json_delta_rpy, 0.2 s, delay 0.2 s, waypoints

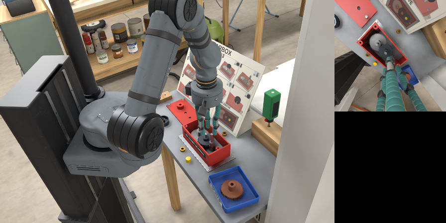R 322 199 989, 0 0 -100, 79 62 0, 32. Base. Camera 392 -555 1722, -21 74 -64, 98 17 -11

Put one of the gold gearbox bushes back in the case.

{"arm": {"position": {"x": -77.9, "y": 7.1, "z": -17.0}, "rotation": {"roll": -0.3, "pitch": 0.3, "yaw": -0.2}}, "base": {"forward": -0.3, "left": 0.3, "turn_left": 0.0}}
